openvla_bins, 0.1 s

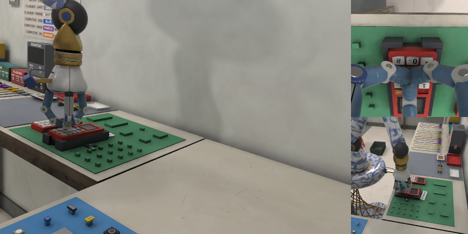R -261 26 685, -13 96 24, -44 -27 86, 0, tips 0 -6 132, 6 4 132, -6 4 132. Base. Camera 1122, 13 -96 -24

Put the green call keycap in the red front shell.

136 129 126 134 115 128 27 128 125 129 131 130 129 125 130 129 128 128 128
